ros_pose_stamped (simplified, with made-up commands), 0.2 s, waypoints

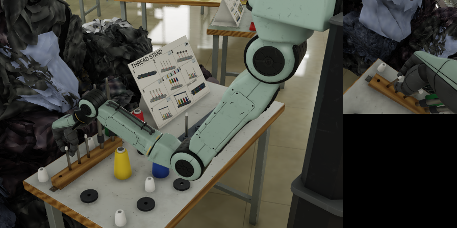R 716 194 879, 8 1 -100, 99 14 8, 9, tips 19 36 148, 21 76 150, 8 52 89, -13 48 80. Camera -336 761 1695, 60 -62 -51, -72 -69 -1
pose: {position: {x: 0.7155, y: 0.1941, z: 0.8789}, orientation: {x: 0.653, y: 0.756, z: 0.029, w: 0.025}}
gripper: {position: 0.0086}
thumb: {thumb_x: 0.0187, thumb_y: 0.0363, thumb_z: 0.1483}
index: {index_x: 0.0207, index_y: 0.0756, index_z: 0.1504}
middle: {middle_x: 0.0082, middle_y: 0.0524, middle_z: 0.0894}
ring: {ring_x: -0.0134, ring_y: 0.0481, ring_z: 0.0797}

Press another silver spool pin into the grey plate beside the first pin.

pose: {position: {x: 0.7154, y: 0.1942, z: 0.8793}, orientation: {x: 0.657, y: 0.753, z: 0.029, w: 0.023}}
gripper: {position: 0.0080}
thumb: {thumb_x: 0.0171, thumb_y: 0.0362, thumb_z: 0.1484}
index: {index_x: 0.0210, index_y: 0.0764, index_z: 0.1499}
middle: {middle_x: 0.0082, middle_y: 0.0524, middle_z: 0.0890}
ring: {ring_x: -0.0134, ring_y: 0.0481, ring_z: 0.0798}
